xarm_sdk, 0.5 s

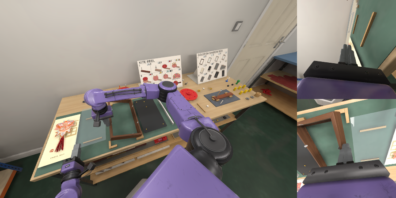R 500 -87 108, 0 2 -100, 39 92 2, 0. L 508 95 68, 92 -39 -7, -7 3 -100, 1. Base. Head -43 45. Camera 106 -47 623, 52 -49 -70, -68 -73 0
right.set_servo_cartesian([499.8, -87.0, 107.8, 178.8, -0.6, 156.8])
right.set_gripper_position(0)
left.set_servo_cartesian([507.6, 95.0, 67.8, -94.2, -0.1, -113.1])
left.set_gripper_position(11)
base.move(0.0, 0.0, 0.0)
head.move(-43.0, 45.0)

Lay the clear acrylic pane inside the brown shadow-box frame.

right.set_servo_cartesian([511.3, -111.2, 117.7, 177.4, -0.6, 156.5])
right.set_gripper_position(45)
left.set_servo_cartesian([506.9, 83.5, 76.7, -93.1, 0.1, -113.0])
left.set_gripper_position(0)
base.move(0.4, 0.0, 0.1)
